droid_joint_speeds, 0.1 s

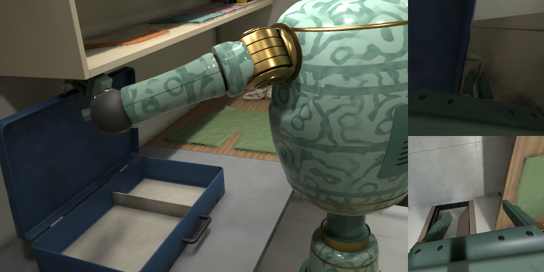R joints -1 6 16 120 35 -122 76, 361 -410 183, 27 -32 -91, 77 64 0, 110. L joints 58 67 -78 96 -23 -92 56, 562 514 489, 73 50 46, -37 -26 89, 10. Torso joints 468. Base. Camera -601 719 748, 81 -43 -39, -50 -86 -9

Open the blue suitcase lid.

[0.00, 0.00, 0.00, 0.01, 0.00, -0.01, 0.00, 0.00, 0.03, 0.01, 0.00, -0.05, -0.01, 0.12, 0.03, 0.93, 0.000, 0.000, 0.000, 0.00]
